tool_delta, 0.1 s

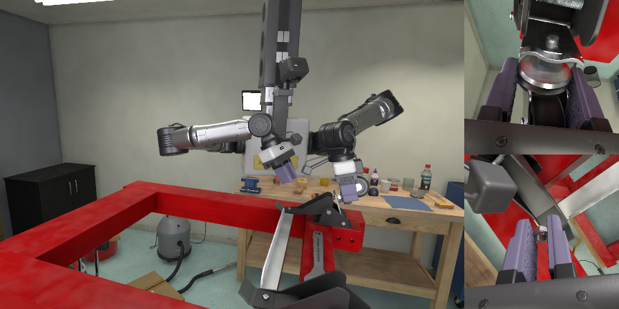R 171 212 733, 46 86 -20, -68 21 -70, 14. L 338 245 694, 27 96 -9, 31 0 95, 44. Base. Camera 1607, 1 20 98, 100 -3 0

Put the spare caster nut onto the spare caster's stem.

R500500500500500500486 L500500504500514500490 B500500500
